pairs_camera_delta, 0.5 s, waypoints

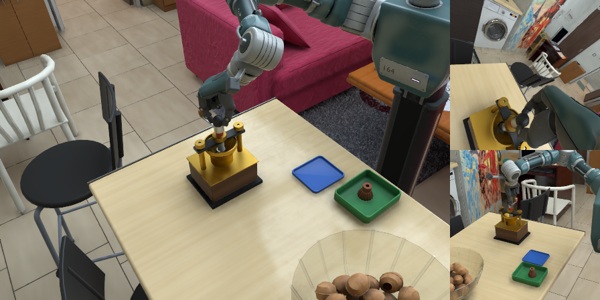R -17 -72 952, 7 73 68, -91 -23 34, 10, tips 14 28 124, 15 63 125, 6 45 62, -10 43 56, -22 42 51. Camera 796, -7 -74 -67

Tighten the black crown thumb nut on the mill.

position x=+0 y=-1 z=+0 rotation rx=+0.6 ry=+4.9 rz=+4.9 grip=+4 thumb thumb_x=+2 thumb_y=-3 thumb_z=+0 index index_x=+0 index_y=+3 index_z=+0 middle middle_x=+0 middle_y=+0 middle_z=+0 ring ring_x=+0 ring_y=-1 ring_z=+0 little little_x=+0 little_y=+0 little_z=+0
